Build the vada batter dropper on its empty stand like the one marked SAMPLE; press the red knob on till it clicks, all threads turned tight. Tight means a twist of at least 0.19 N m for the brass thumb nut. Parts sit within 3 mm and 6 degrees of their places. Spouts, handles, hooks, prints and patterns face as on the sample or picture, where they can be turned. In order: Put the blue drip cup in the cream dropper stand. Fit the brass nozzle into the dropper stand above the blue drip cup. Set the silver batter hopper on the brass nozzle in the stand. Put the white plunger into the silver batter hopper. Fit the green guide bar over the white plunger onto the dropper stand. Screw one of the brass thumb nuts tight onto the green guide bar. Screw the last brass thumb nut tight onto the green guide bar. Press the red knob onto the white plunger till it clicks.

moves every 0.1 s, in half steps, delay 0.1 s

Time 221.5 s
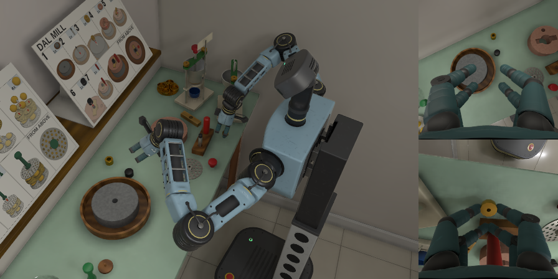C547 R532832571484599503482500402020t519483629i519519630m481505626r481495626e596751615 L460772483455583534571510570039t518527631i519472631m481473631r481527631e505750395

R501366504500444500500e543452501
R501356508500436500500e544450499
R500354510500426500500
R498354514500420500500
R495360519500412498500
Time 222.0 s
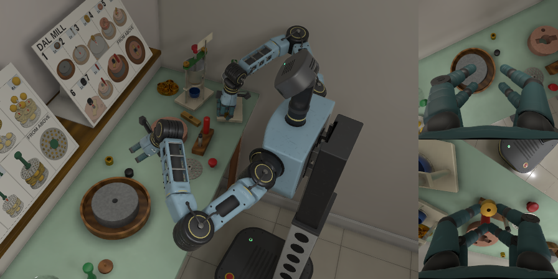C547 R531805573484599497524500403020t519483629i519519630m481505626r481495626e605743615 L460772483455583534571510570039t518527631i519472631m481473631r481527631e505750395

R494366525500406498500
R493378532500400500500
R492390540500392500500
R492406548500386500500e487480494
R493420556500382500500
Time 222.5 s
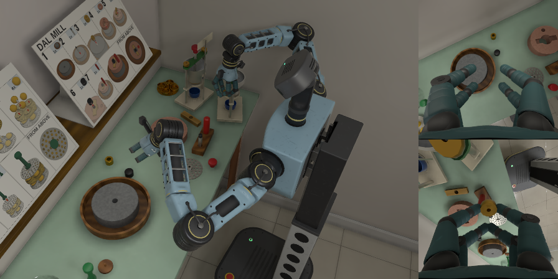C547 R530784578490599489574500433020t519483629i519519630m481505626r481495626e606739615 L460772483455583534571510570039t518527631i519472631m481473631r481527631e505750395

R492434564500380500500
R495446572500378500500
R498454577500378502500
R504456585500380502500
R509458590502384502500
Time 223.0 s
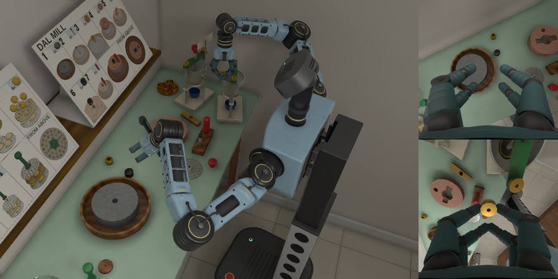C547 R529772592501599484600500507020t519483629i519519630m481505626r481495626e601737614 L460772484455583534571510570039t518527631i519472631m481473631r481527631e505750395

R513460593502386500500e478484491
R520464596502386500500e488468488
R524470597502386500500e497454484
R528476597502386502500e507448481
R534484596502384502500e514454484
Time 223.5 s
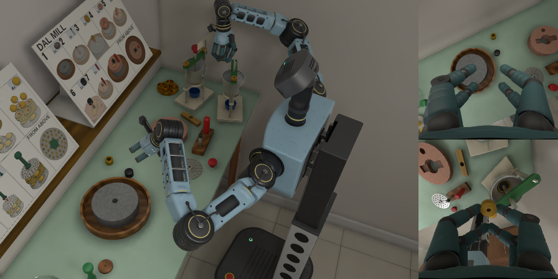C547 R532764612513599490561501579020t519483629i519519630m481505626r481495626e599732611 L460772484455583534571510570039t518527631i519472631m481473631r481527631e505749395

R537494593502382502500e517474491
R541504589502380500500
R542514582504380499500
R543522576504382499500
R541526566502390500500
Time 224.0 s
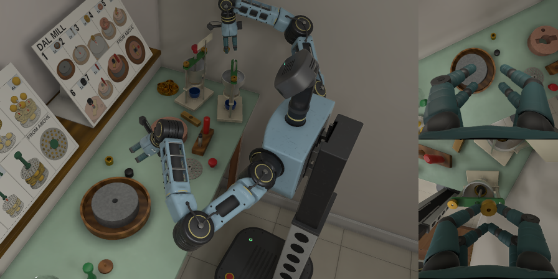C547 R540765629515599502486501599020t519483629i519519630m481505626r481495626e603731611 L460772484455583534571510570039t518527631i519472631m481473631r481527631e505750395

R539528554502400500500
R537528541502416500500i501454465
R532528525502432500500
R527524514502452500500
hold
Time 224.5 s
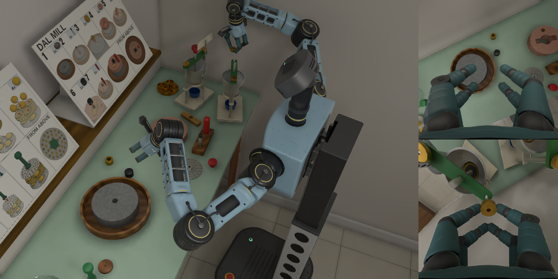C547 R546771637512599510436500577020t519483629i519519630m481505626r481495626e611736614 L460771484455583534571510570039t518527631i519472631m481473631r481527631e505750395

hold
hold
hold
hold
R502514498500500502500e506500499
R503528495503500504500
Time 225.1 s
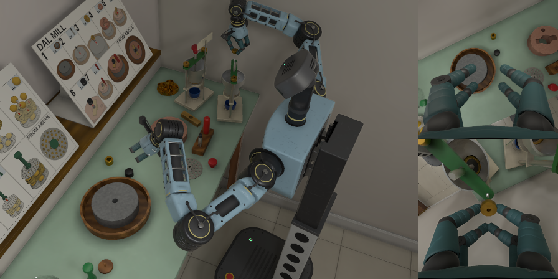C547 R547772637512599511432500573020t519483629i519519630m481505626r481495626e613737614 L460772484455583534571510570039t518527631i519472631m481473631r481527631e505750395

R503536495
R503534495
R502528498500500502500
R502526498
R502524500
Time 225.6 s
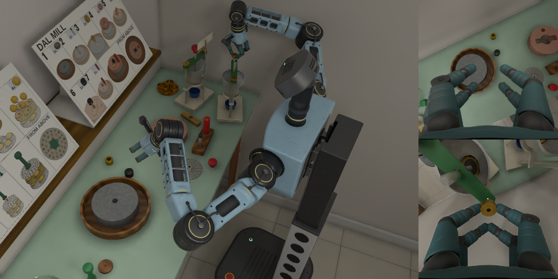C547 R547778637510599512432498573020t519483629i519519630m481505626r481495626e615739614 L460771484455583534571510570039t518527631i519472631m481473631r481527631e505750395

R502524500
hold
R502508498
R502502498t499529485i501454464
hold
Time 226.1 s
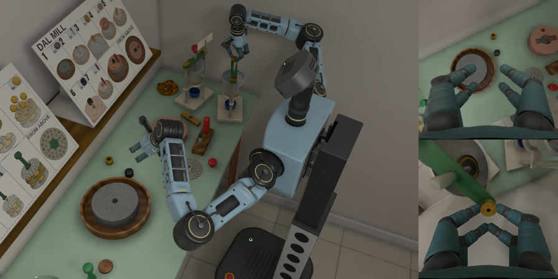C547 R547782637510599512432498573020t519483629i519519630m481505626r481495626e616740615 L460771484455583534571510570039t518527631i519472631m481473631r481527631e505750395

hold
R505500495500530500500
R507500491500562500500
R508500485500602500500
R507500481500632500500e484490499
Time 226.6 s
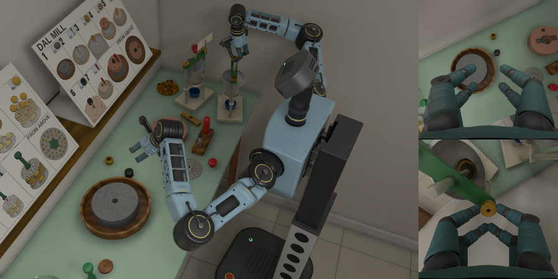C547 R548782636512599509453498588020t518483629i519518630m481505626r481495626e615740615 L460772484455583534571510570039t518527631i519472631m481473631r481527631e505750395

R504500477498650500500e484488499
R500500476500660500500e488490498
R496500476498664500500e490494500
R490500477500664500500e496496499
R487500480498666500500
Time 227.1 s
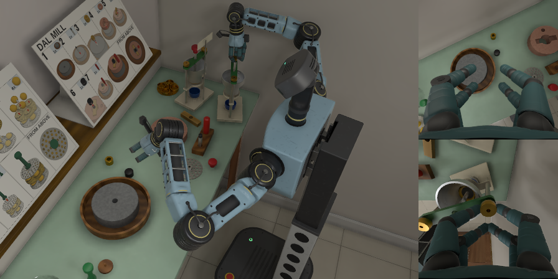C547 R547782632514599494552498585020t518482629i519518630m481505626r481495626e613738614 L460771484455583534571510570039t518527631i519472631m481473631r481527631e505750395

R483500484498664498500
R480500489498666500500
R479500493498664498500
R478500500498666500500e516500499
R478500504498666500500
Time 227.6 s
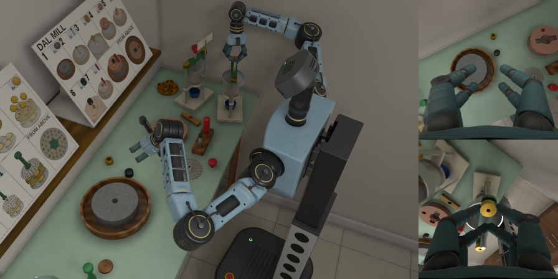C547 R543782630501599485600498492020t518483629i519518630m481505626r481495626e614739614 L460771484455583534571510570039t518527631i519472631m481473631r481527631e505750395

R481500509498666500500
R484500513498664500500
R489500518498664500500
R493500519500664500500e520498497
R497500521500666500500
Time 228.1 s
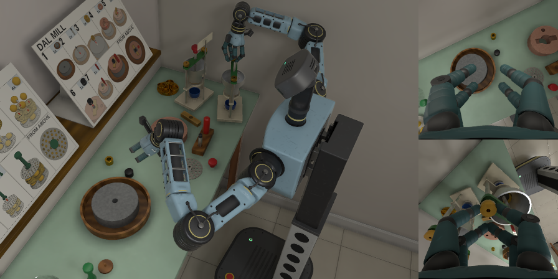C547 R539782633487599492537498407020t518482629i519518630m481505626r481495626e619740614 L460772484455583534571510570039t518527631i519472631m481473631r481527631e505750395

R502500522500666500500
R507500521498666502500
R513500518498664502500
R517500516498666502500
R520500513500662500500
